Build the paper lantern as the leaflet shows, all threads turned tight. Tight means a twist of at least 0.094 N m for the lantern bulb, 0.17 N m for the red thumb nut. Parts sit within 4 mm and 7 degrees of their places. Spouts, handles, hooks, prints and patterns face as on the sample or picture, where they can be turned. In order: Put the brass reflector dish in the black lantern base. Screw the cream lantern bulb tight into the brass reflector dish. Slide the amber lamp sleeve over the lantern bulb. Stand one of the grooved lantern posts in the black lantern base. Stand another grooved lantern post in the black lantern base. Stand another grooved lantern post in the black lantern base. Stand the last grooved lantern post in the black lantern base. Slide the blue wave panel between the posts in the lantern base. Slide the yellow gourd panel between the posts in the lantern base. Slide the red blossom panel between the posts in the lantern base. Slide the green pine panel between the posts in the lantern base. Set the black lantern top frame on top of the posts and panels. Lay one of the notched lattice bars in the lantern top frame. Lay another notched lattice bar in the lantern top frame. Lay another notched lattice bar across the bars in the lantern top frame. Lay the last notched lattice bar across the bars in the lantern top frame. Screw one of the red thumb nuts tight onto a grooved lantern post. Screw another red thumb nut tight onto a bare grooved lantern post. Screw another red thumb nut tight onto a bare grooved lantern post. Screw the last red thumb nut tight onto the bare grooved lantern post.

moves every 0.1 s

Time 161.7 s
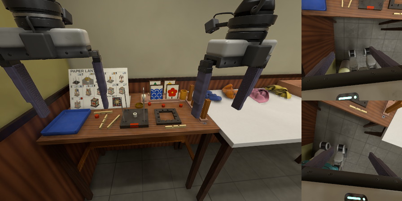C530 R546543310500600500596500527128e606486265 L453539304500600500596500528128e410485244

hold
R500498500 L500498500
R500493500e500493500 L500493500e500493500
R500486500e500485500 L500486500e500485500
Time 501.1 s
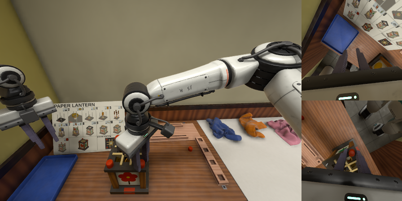C530 R492596303500600500450500413032e565512308 L401588318500600500565500576032e381525246

R500500500500443500500
R500500500500442500500e502509503
R500500500500442500500
R500500500500443500500
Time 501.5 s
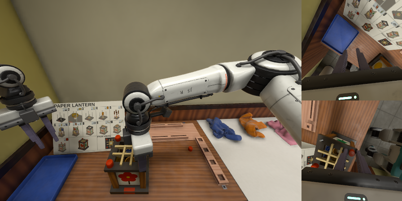C530 R492596303500600500536500407032e566516309 L401588318500600500565500576032e381525246

R500500500500443500500
R500500500500442500500e501507502
R500500500500442500500
R500500500500442500500
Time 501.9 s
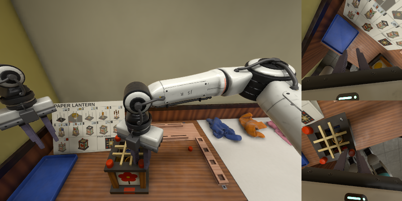C530 R492596303500600500595500469032e567520311 L401588318500600500565500576032e381525246

R500500500500443500500
R500500500500446500496e500505501
R500500500500461499500
R500500500500479500500
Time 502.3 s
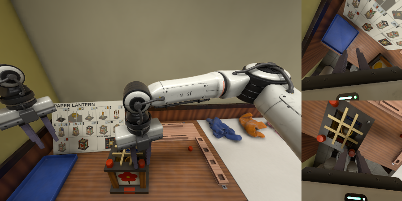C530 R492596303500600500593500536032e566523311 L401588318500600500565500576032e381525246

R500500500500492500500
R500500500500498500496
hold
R500500500500500500496
hold
R500500500500500500496
hold
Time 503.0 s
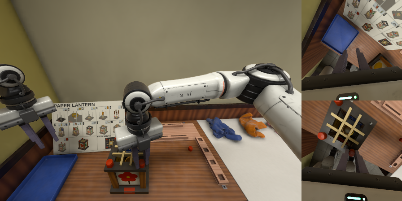C530 R492596303500600500592500540023e567523311 L401588318500600500565500576032e381525246

hold
R500500500500524500500
R500500500500547500500
R500500500500555500500e499491498
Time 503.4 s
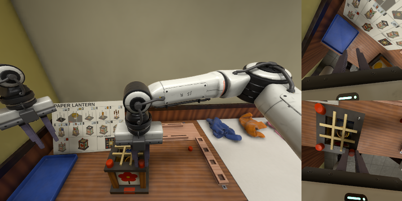C530 R492596303500600500600500495023e567523311 L401588318500600500565500576032e381525246

R500500500500557500500
R500500500500558500500
R500500500500558500500e499490497
R500500500500558500500
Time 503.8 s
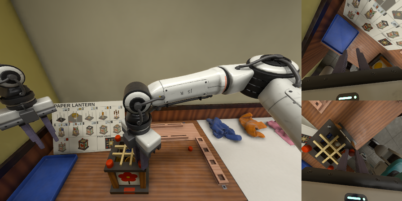C530 R492596303500600500559500419023e566518310 L401588318500600499565500576032e381525246

R500500500500558500500
R500500500500557500500
R500500500500557500500e498488496
R500500500500558500500
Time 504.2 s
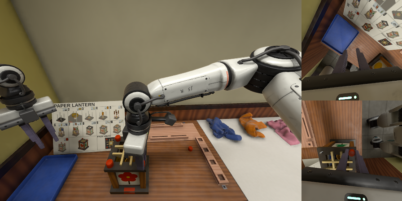C530 R492596303500600500475500403023e566514309 L401588318500600500565500576032e381525246

R500500500500558500500
R500500500500558500500
R500500500500558500500e497487495
R500500500500558500500
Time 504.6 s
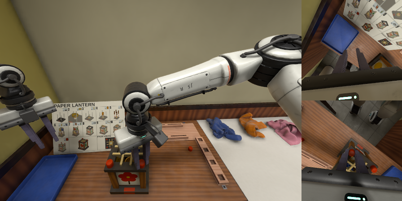C530 R492596303500600500409500459023e565509307 L401588318500600500565500576032e381525246

R500500500500556500500
R500500500500544500500
R500500500500531500500e496490495
R500500500500521500500
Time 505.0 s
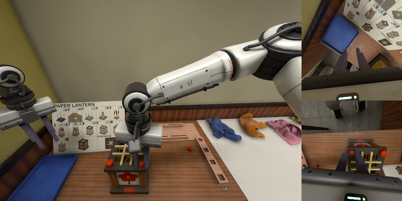C530 R492596303500600500401500517024e563505305 L401588318500600500565500576032e381525246

R500500500500514500500
R500500500500507500500
hold
R500500500500501500500
hold
R500500500500501500490
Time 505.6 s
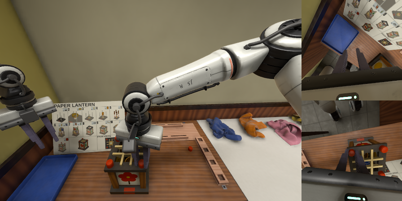C530 R492596303500600500403500526024e563504304 L401588318500600500565500576032e381525246

hold
R500501500500502500500
R500501500500505500500
R500501500500509500500
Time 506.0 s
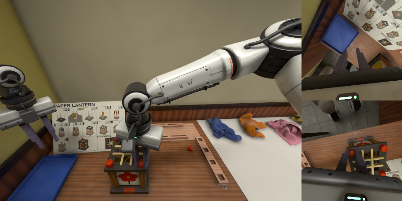C530 R492596303500600500405500531023e563503304 L401588318500600500565500576032e381525246

R500501500500515500500
R500501500500519500500
R500501500500514500500
hold
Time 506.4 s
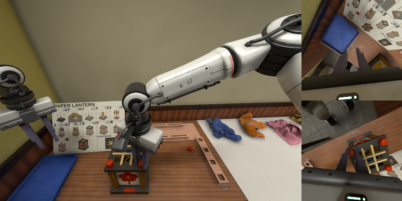C530 R492596303500600500413500549023e562502303 L401588318500600500565500576032e381525246

hold
R500501501500502500500
R500501501500503500500
R500501500500505500500
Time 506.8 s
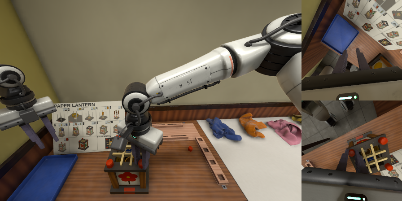C530 R492596303500600500414500552023e562502303 L401588318500600500565500576032e381525246

R500501500500508500500
R500501500500515500500
R500501501500519500500
R500501501500513500500
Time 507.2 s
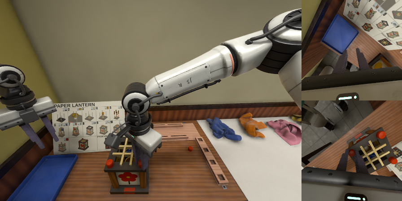C530 R492596303500600500427500568022e562501303 L401588318500600500565500576032e381525246

R500501500500506500500
hold
hold
R500501500500501500510
R500500500
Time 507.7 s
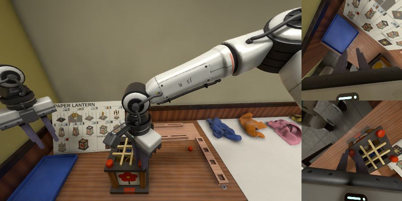C530 R492596303500600500428500570022e562500302 L401588318500600500565500576032e381525246

hold
hold
hold
hold
R500486500
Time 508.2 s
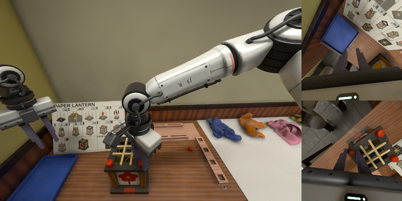C530 R492596303500600500429500570032e562500302 L401588318500600500565500576032e381525246

R503474502500498500508
R513479510500486500500
R525491518500474500500
R533502524499467500500
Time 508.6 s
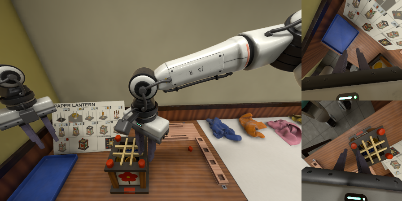C530 R498588307500600501416499554034e570500301 L401588318500600500565500576032e381525246

R536510526500463500500
R537513526500461500500
R538515526500460499500e532520499
R538518527501460499500e529518497
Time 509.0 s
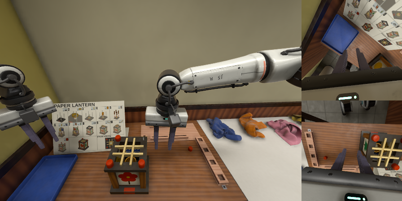C530 R514593319500600500400500498040e586510302 L401588318500600500565500576032e381525246

R537521527501461500500e528520496
R537524526500462500500e524521496
R536527526500462500500
R534529525501463500500
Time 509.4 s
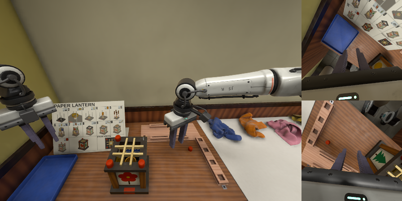C530 R531604331499600499418499443040e597519300 L401588318500600500565500576032e381525246

R533530524501465500500
R533532523501466500500
R532534523501466500500
R531534522501467499500
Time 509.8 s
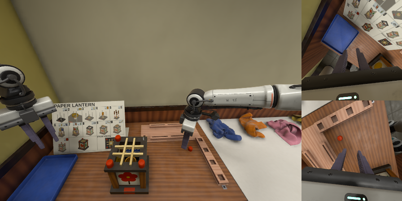C530 R546619341499600500458499409040e604529299 L401588318500600500565500576032e381525246

R530532522501468499500e503513500
R526528519500472500500e501512501
R520522515500478500500e501509500
R511511508501488500500
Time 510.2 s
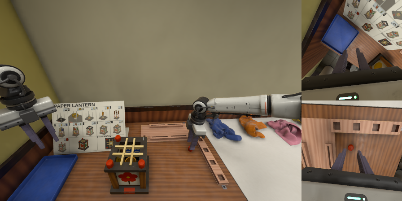C530 R557631350500600499499499400040e604535299 L401588318500600500565500576032e381525246

R503503502501496500500
hold
hold
R500508500
